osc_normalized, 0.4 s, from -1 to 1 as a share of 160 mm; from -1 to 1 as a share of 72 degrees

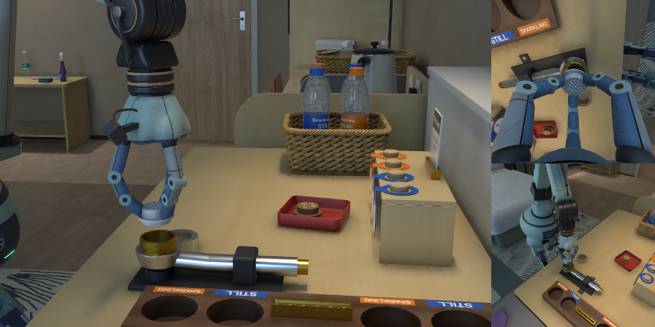R 465 -149 914, 1 0 -100, -85 52 -1, 30, tips 0 -23 146, 22 12 146, -18 11 146. Base. Camera 857 -861 1179, -34 91 -25, 94 35 -1

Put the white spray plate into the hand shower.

[0.001, 0.006, -0.134, 0.000, 0.000, 0.000, 0.80, 0.000, 0.000, 0.000, 0.000, 0.000, 0.000, 0.000, 0.000, 0.000, 0.000, 0.000, 0.000]
